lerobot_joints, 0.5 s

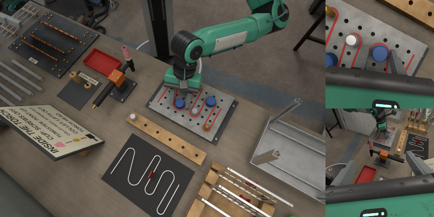R joints 7 57 22 126 -63 82 -49, 429 -307 1131, 24 85 -46, 96 -15 22, 110. L joints 45 27 -56 107 -143 90 41, 603 83 855, 39 -13 -91, -31 -95 0, 43. Torso joints 633. Camera 878 67 1454, -39 -7 -92, 3 100 -9
{"right_j1.pos": 7.3, "right_j2.pos": 57.5, "right_j3.pos": 21.8, "right_j4.pos": 126.1, "right_j5.pos": -62.6, "right_j6.pos": 81.7, "right_j7.pos": -48.7, "right_grip.pos": 100, "left_j1.pos": 45.3, "left_j2.pos": 26.8, "left_j3.pos": -55.9, "left_j4.pos": 106.6, "left_j5.pos": -142.9, "left_j6.pos": 89.9, "left_j7.pos": 41.3, "left_grip.pos": 39, "t1.pos": 632.5}

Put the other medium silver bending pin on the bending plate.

{"right_j1.pos": 7.3, "right_j2.pos": 57.5, "right_j3.pos": 21.8, "right_j4.pos": 126.1, "right_j5.pos": -62.6, "right_j6.pos": 81.7, "right_j7.pos": -48.7, "right_grip.pos": 100, "left_j1.pos": 46.5, "left_j2.pos": 26.5, "left_j3.pos": -55.4, "left_j4.pos": 107.4, "left_j5.pos": -141.8, "left_j6.pos": 91.8, "left_j7.pos": 41.6, "left_grip.pos": 42, "t1.pos": 632.6}
